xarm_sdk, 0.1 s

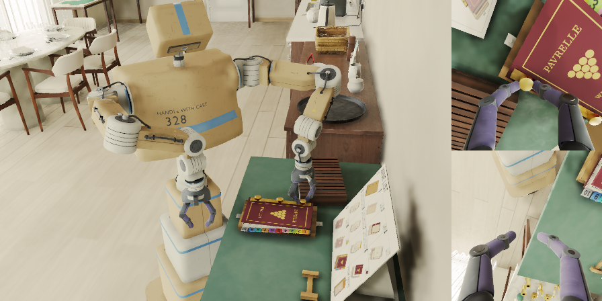R 330 -102 136, 0 0 -100, 39 92 0, 36, tips 0 -27 146, 0 26 147. L 325 317 71, -1 1 -100, -12 -99 -1, 18, tips 0 17 145, 0 -18 147. Base. Camera 1366 -468 1007, -79 37 -48, 45 89 -6
right.set_servo_cartesian([330.4, -102.3, 135.9, -179.8, -0.1, 156.8])
right.set_gripper_position(242)
right.move_thumb(0.0, -26.6, 146.1)
right.move_index(0.0, 25.9, 146.6)
left.set_servo_cartesian([324.6, 316.9, 71.4, -179.6, 0.5, -6.9])
left.set_gripper_position(123)
left.move_thumb(0.0, 16.7, 144.9)
left.move_index(0.0, -18.2, 146.9)
base.move(0.0, 0.0, 0.0)

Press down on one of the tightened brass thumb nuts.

right.set_servo_cartesian([329.9, -102.1, 136.1, -179.8, -0.2, 156.8])
right.move_thumb(0.0, -27.3, 146.1)
right.move_index(0.0, 26.7, 146.5)
left.set_servo_cartesian([327.6, 316.4, 71.9, -179.8, 0.0, -19.9])
left.set_gripper_position(4)
left.move_thumb(0.0, -6.1, 134.1)
left.move_index(0.0, 18.2, 126.1)
